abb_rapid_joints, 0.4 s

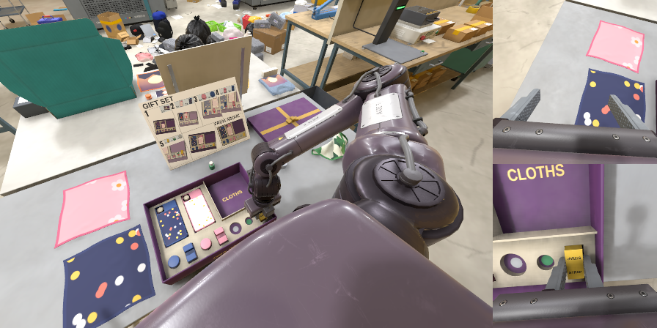R joints 84 70 -124 130 -59 -26 -25, 269 -259 55, 0 0 -100, -21 -98 0, 25. L joints 1 -2 27 134 66 -107 -87, 411 402 237, 64 0 -77, 0 -100 0, 110. Torso joints 817. Base. Head -41 53. Camera 110 -49 699, 45 -39 -80, -66 -75 0
T_ROB_R: MoveAbsJ [83.8,70.1,-124.0,130.2,-58.7,-26.4,-24.8], vmax, fine, tool0;
T_ROB_R: g_MoveTo 25.4;
T_ROB_L: MoveAbsJ [0.9,-1.9,27.1,133.6,65.9,-106.8,-87.5], vmax, fine, tool0;
T_ROB_L: g_MoveTo 110.0;
Set_torso [816.7];
Set_base [0.0,0.0,0.0];
Set_head [-41.1,53.1];

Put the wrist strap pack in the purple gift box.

T_ROB_R: MoveAbsJ [83.8,70.2,-124.0,130.0,-58.8,-26.3,-25.0], vmax, fine, tool0;
T_ROB_R: g_MoveTo 31.4;
